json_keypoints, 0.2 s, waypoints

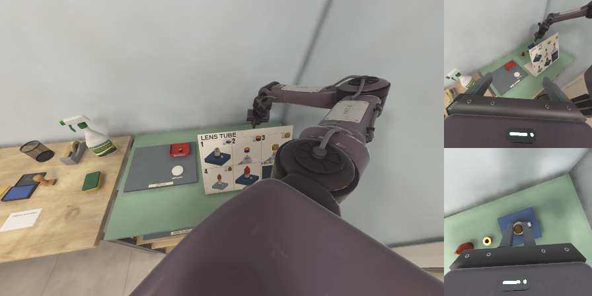R 380 -690 131, 25 -38 -89, -84 -55 0, 19. L 488 108 564, 12 -81 -57, -99 -9 -7, 110. Base. Head -50 51. Camera 103 -61 705, 41 -49 -77, -77 -64 0
{"right": {"points": [349.9, -644.5, 238.0, 396.0, -679.7, 131.2, 363.7, -700.8, 131.2]}, "left": {"points": [473.5, 204.9, 632.2, 423.2, 101.5, 558.7, 552.2, 113.5, 568.4]}, "base": [0.0, 0.0, 0.000], "head": [-0.874, 0.882]}

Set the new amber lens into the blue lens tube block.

{"right": {"points": [348.7, -645.6, 231.9, 391.7, -682.4, 124.9, 365.0, -699.7, 124.8]}, "left": {"points": [473.8, 205.1, 632.0, 423.6, 101.6, 558.6, 552.6, 113.7, 568.3]}, "base": [0.0, 0.3, 0.000]}
